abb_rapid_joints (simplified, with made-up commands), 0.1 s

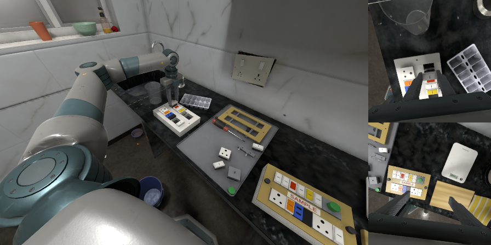R joints 107 70 -80 123 -70 108 -123, 440 -382 1090, 0 0 -100, 0 -100 0, 128. L joints 89 59 -86 87 -91 92 -75, 633 463 926, 0 0 -100, 97 -22 0, 45. Torso joints 662. Base. Camera 123 45 1390, 59 39 -71, 55 -84 0
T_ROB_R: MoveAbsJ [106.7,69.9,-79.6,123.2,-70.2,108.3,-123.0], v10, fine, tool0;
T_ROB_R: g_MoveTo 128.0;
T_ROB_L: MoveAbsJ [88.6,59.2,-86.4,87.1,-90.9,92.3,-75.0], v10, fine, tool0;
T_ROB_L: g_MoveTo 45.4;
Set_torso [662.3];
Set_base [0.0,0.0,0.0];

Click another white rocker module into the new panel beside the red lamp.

T_ROB_L: MoveAbsJ [86.9,59.3,-86.7,87.1,-91.7,90.4,-75.1], v100, fine, tool0;
T_ROB_L: g_MoveTo 35.4;
